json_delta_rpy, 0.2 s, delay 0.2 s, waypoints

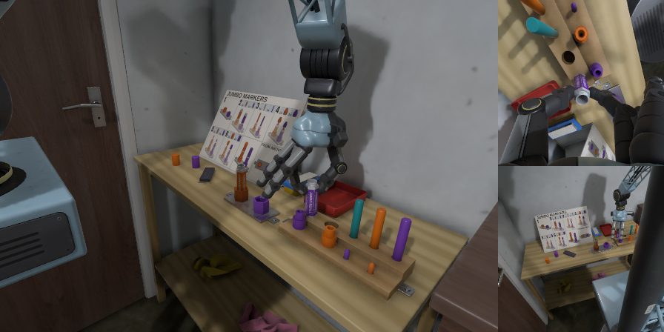R 635 -132 908, 0 0 -100, -84 55 0, 18, tips 0 -21 174, 30 115 165, 0 21 177, -30 115 165. Camera 134 -455 1179, 63 69 -36, 74 -67 1

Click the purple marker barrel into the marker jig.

{"arm": {"position": {"x": -15.9, "y": 39.4, "z": 41.8}, "rotation": {"roll": 0.1, "pitch": 0.0, "yaw": 0.0}, "grip": 0.03, "thumb": {"thumb_x": 0.0, "thumb_y": 33.4, "thumb_z": -18.3}, "index": {"index_x": 0.0, "index_y": -10.2, "index_z": 6.6}, "middle": {"middle_x": 0.0, "middle_y": -52.2, "middle_z": -33.0}, "ring": {"ring_x": 0.0, "ring_y": -9.5, "ring_z": 6.4}}}
